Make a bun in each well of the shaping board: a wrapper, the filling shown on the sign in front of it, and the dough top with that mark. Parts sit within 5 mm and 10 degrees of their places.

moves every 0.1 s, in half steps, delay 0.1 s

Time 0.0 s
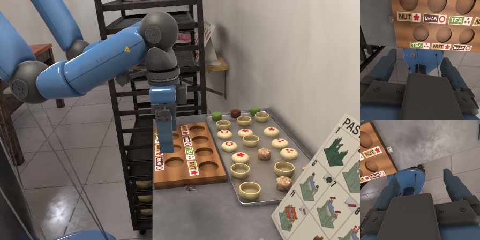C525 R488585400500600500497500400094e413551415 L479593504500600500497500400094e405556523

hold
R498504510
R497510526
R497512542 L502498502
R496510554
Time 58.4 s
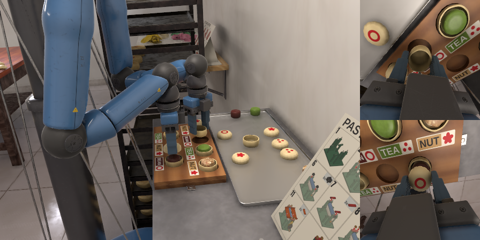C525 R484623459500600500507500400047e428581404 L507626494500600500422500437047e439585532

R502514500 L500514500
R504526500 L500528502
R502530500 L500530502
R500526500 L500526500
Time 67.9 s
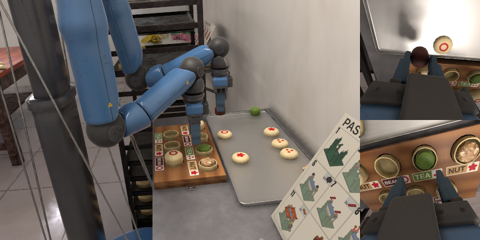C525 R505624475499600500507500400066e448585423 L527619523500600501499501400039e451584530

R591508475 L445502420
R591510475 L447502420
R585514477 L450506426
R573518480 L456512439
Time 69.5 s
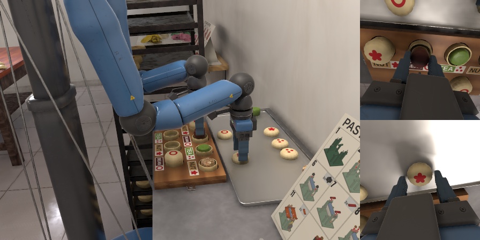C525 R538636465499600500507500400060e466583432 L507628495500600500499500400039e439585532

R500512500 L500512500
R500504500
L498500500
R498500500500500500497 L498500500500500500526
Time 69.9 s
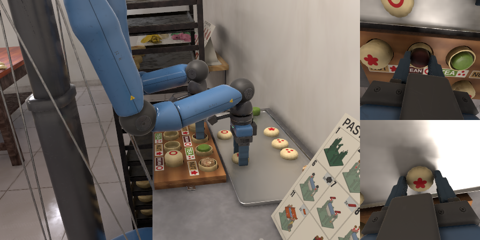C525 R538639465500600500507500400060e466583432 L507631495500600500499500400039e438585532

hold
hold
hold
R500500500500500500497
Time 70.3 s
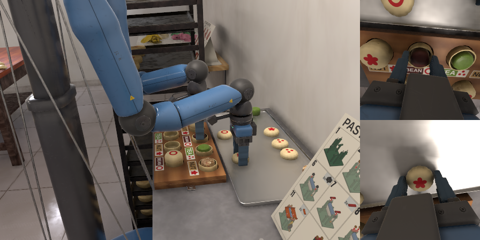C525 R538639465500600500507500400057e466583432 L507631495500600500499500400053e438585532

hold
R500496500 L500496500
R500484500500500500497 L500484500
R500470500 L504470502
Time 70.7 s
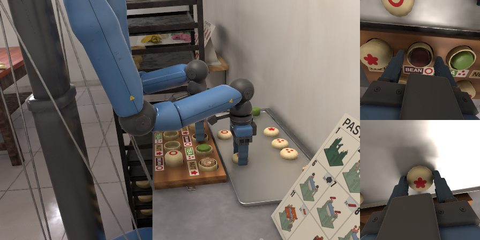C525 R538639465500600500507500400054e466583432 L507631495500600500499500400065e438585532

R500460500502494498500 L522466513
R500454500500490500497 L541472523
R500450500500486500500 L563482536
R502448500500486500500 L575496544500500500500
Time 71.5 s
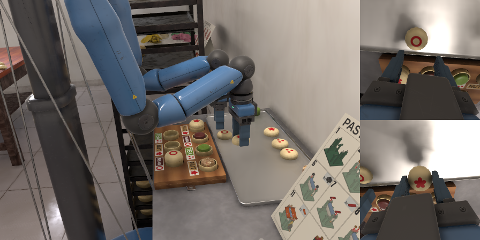C525 R538622465500600500520500402049e468582432 L527627506499600500499500400065e452584527

R498498500500500500497 L512510508
L504502502
R500500500
hold
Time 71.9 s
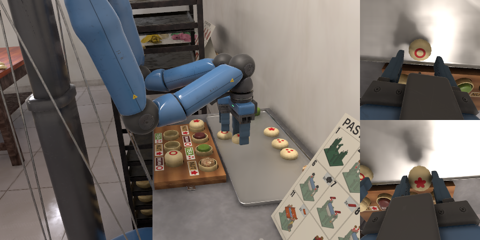C525 R538621465500600500520500402048e468582433 L530630508500600500499500400065e454584527

L500502500500500500497
L500518500
R500500500500500500497 L500534500
L500538500
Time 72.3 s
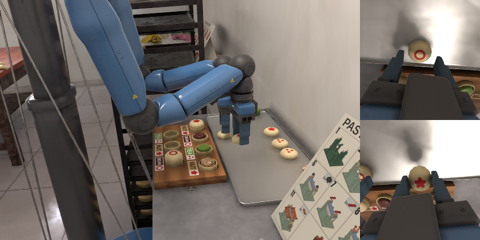C525 R538622465500600500520500402047e468582433 L530633508500600500499500400065e454584527

L500532500500500498497
L500522500
L500512500
L500504500
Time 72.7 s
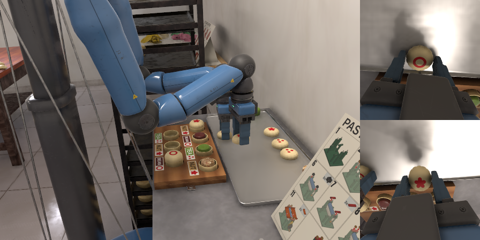C525 R538622465500600500520500402047e468582433 L531639508500600500499500400059e453584528

hold
L500500500500500500497
hold
L500500500500500500497
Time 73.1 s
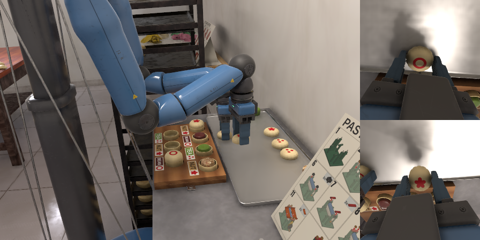C525 R538622465500600500520500402046e468582433 L531639508500600500499500400056e453584528

hold
R496498498 L500498500
R484496491 L500484500500500500497
R469496483 L496468498
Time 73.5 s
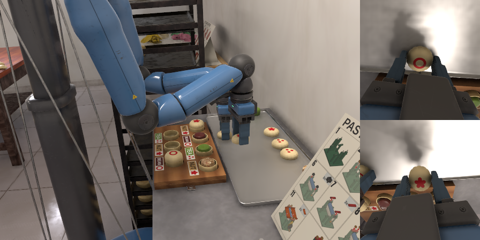C525 R538621465500600500520500402046e468582432 L531639508500600500499500400053e453584528

R449498472 L482452489
R437500464 L465444481500500500497
R431502462 L445444468
R431504462 L431452460
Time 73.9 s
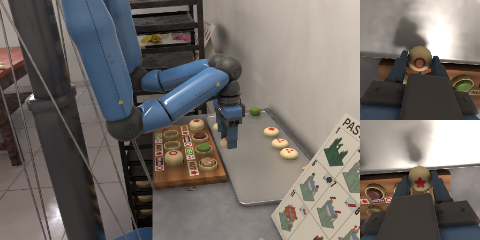C525 R526621458500600500520500402046e458584428 L525628505501600500499500400051e451584528

R437504464 L427470458500500502497
R447504470 L431488460
R461504479 L447498468
R474504485 L465500479
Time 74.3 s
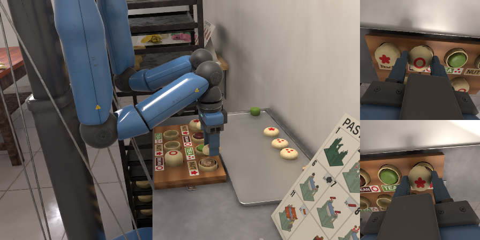C525 R513622451500600500520501402046e444585421 L510623496500600500499500400049e442585530

R488504492 L482502489500500500497
hold
hold
hold
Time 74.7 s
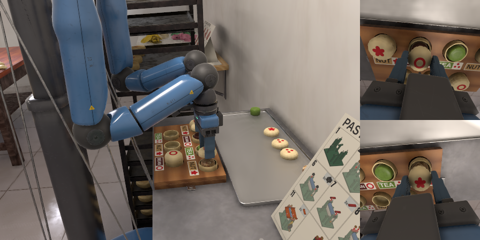C525 R511623450500600500520500402046e440585420 L507623494500600500499500400048e439585531

R500514500 L502514500
R500528500 L502526502
R498530500 L500530502498500500497
R500524500 L500526500
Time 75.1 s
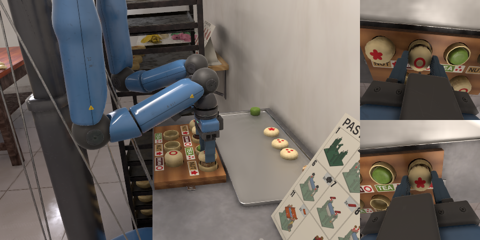C525 R511627450499600500520500402046e439585420 L507627495500600500499500400047e439585532

R500518500 L500518500500500500500
R500510500500500498519 L500510500500500500518
R500506500
hold
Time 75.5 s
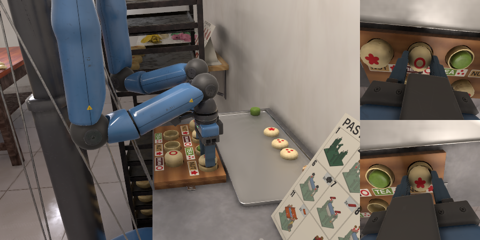C525 R511630450500600500520500402046e438584419 L507630495500600500499500400046e438585532

hold
hold
hold
R498496500 L498496500
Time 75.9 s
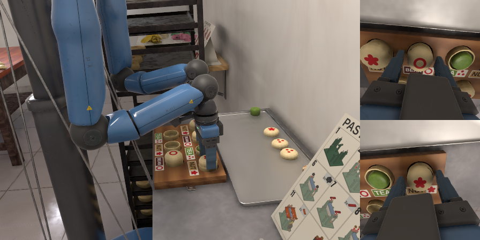C525 R511630450500600500520500402065e438584419 L507630495500600500499500400065e438585532

R498480500 L498480500
R502464500 L504464504500500500497
R524466507500492500500 L521468521
R546478511500486500500 L541480539
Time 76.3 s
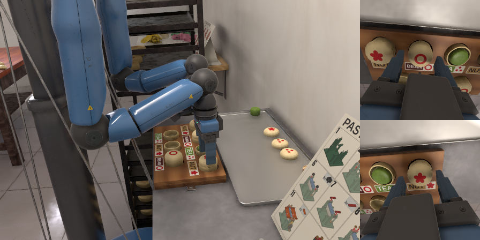C525 R512625450500600500521500402065e439584419 L508625495501600499499499400065e438585532

R563490518498480502500 L558490558
R573496522498476502500 L568496568502500500497
R577498522500476500500 L572500572
R579500523500476498500 L572502572502500500497
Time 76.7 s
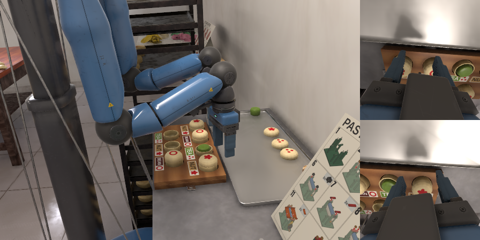C525 R526623454499600500536500407065e452585425 L521623508500600499499499400059e445585529

R577504521500476498500 L572504570
R575506520500476500500 L572506570500500500497
R577508522500474500500 L572508572
R577508522500474500500 L572510572502500498497
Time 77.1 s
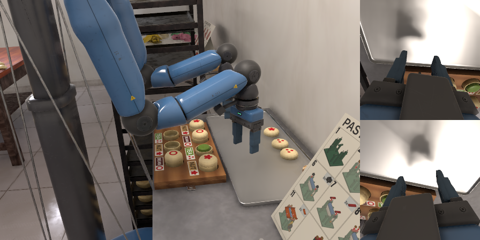C525 R543625458500600500553500415065e468582431 L537625524499600499499499400053e458583529

R577510522500476498500 L570510570
R577510522502476498500 L570510570
R575508520502476500500 L570510570
R575508520500476500500 L570508570
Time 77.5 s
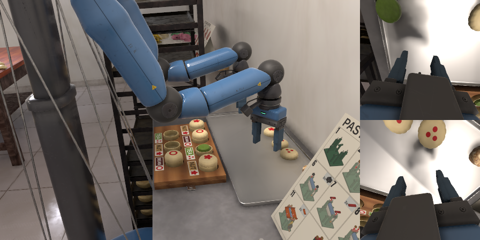C525 R560627463499600500568500427065e484577436 L553627540500600500499500400050e472579533

R571510520500478498500 L566508564
R561510518500480498500 L558510556
R546508511500486498500 L541508541
R530504507500490498500 L527504527
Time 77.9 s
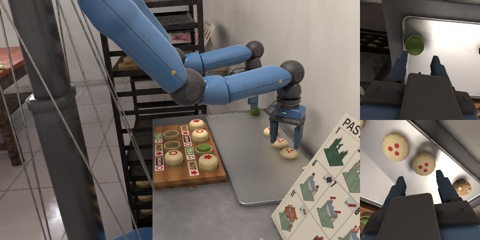C525 R574629467499600500578500438065e499568441 L565629552500600500499500400050e486572539

R512500504 L514502512
R502498500
L498498500
R500500500
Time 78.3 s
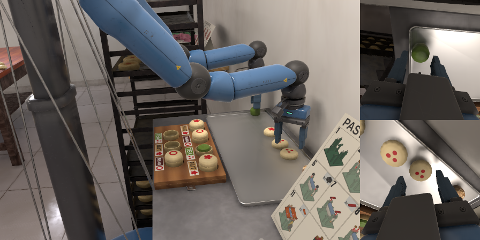C525 R578630468500600500581500442065e503564442 L569630556500600500499500400050e491569541

hold
R500502500500500500497 L500502500500500500497
R500518500 L500508498
R500534498 L500516498
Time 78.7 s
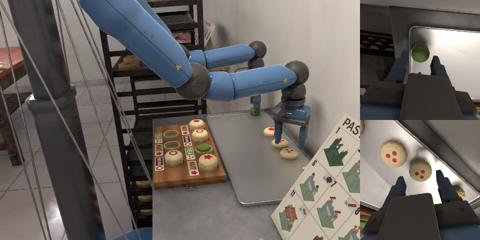C525 R578631468500600500581500441065e503564442 L569631556500600500499500400050e490569541

R500536498 L500518498500500500497
R500532498500500500497 L500516500
R500522500 L500512500
R498512500 L500508500
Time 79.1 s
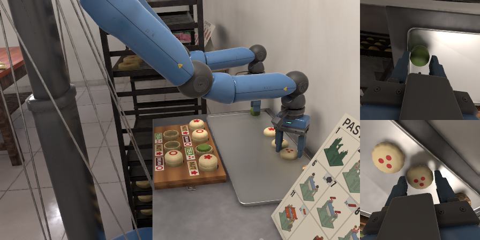C525 R578638468500600500581500441059e504563442 L569634556500600500499500400044e491569541

R498506502
hold
R500498500
R500498498500500500497 L498500500500500500497
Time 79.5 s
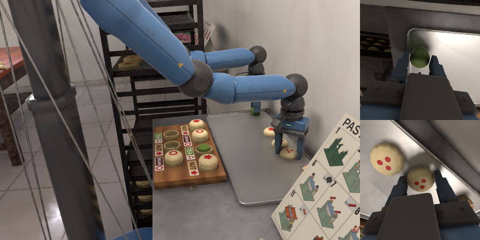C525 R578639468500600500581500441059e504563443 L569635556500600500499500400044e491569541

hold
R500500500
L500498500
R500498500500500500497 L500498500500500500497
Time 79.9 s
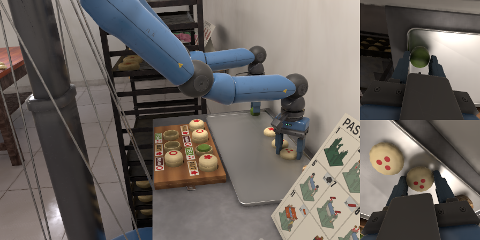C525 R578640468500600500581500441056e504563443 L569635556500600500499500400042e491569541

hold
R500496500 L500496500
R500480500500500500497 L500484500500500500497
R496464500 L496470498
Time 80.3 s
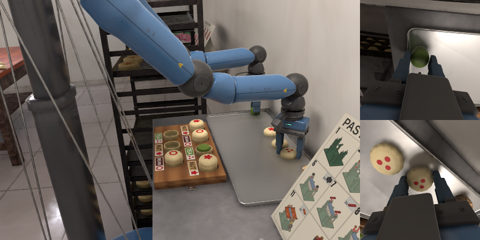C525 R578639468500600500581500441054e504563443 L569634556500600500499500400039e491569541

R480460501 L472462485
R458466503500500500497 L447462468500500500497
R436472504 L425464456
R424478504 L414468449
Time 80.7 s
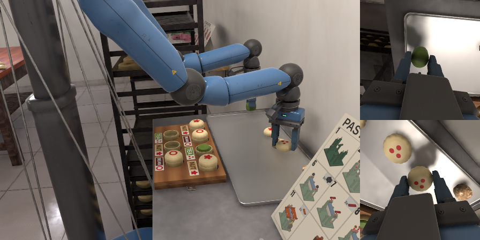C525 R572631468500600500581500441051e499567441 L562627551500600500499500400037e485573539

R418484503500500500497 L408476445500500500497
R418488503 L408482443
R418490505 L408484445
R420490505 L408486445
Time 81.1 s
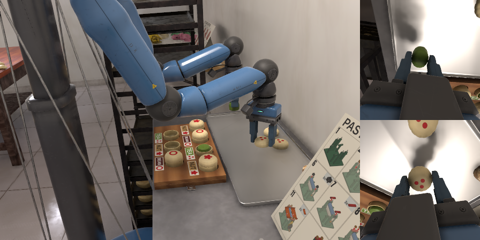C525 R554627469501600500581499441049e483577438 L542621539501600500499500400035e466581533

R420492505500500502497 L408488445
R418492505 L406492443498500502497
R418490505 L406496443
R420490503 L406500445
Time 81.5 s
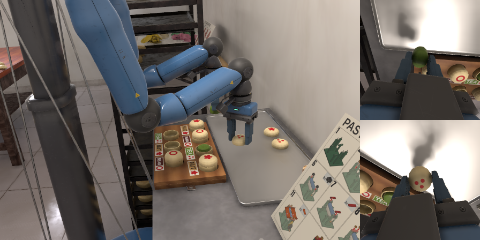C525 R536625470500600500581500441048e469582434 L522619527501600500499500400034e448585531

R420492503 L406498445
R420494505500500500497 L408496443
R426494506 L408494443
R436494504 L408498445
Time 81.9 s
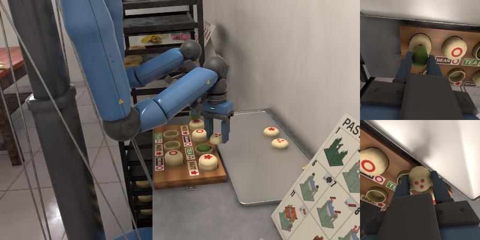C525 R521624471501600500581499441047e456585429 L504618517501600500499500400033e429584533

R452496502 L416510449
R468500501 L427520456
R484502501 L447520468
R496500502 L465516479
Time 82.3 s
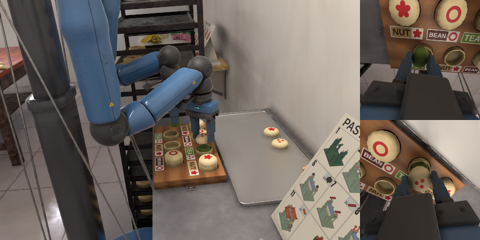C525 R509623472501600500581499441046e449585424 L484620505500600500499500400033e417581543

L482510487
hold
hold
hold
R500514500500504502500 L498516500
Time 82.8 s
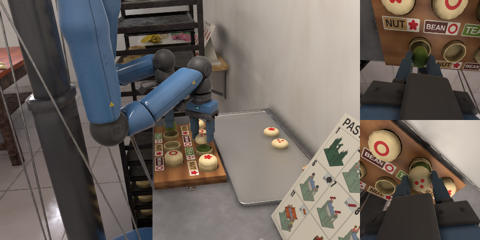C525 R509623472500600500581500441046e449585424 L481622503500600500499500400033e416580547

R502528500500506502500 L498532502
R502530498 L500534502
R500526498 L500528500
R500518500 L500520500
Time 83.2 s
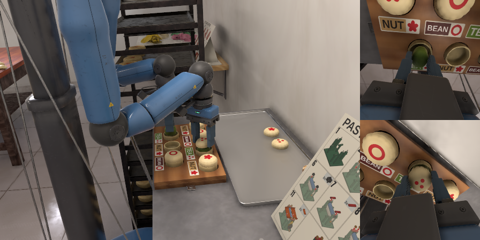C525 R509627472499600500579500439046e448585424 L481628503500600500499500400033e415580548

R500510500500500498519 L498512500500500500532
L500506500
hold
R500502500
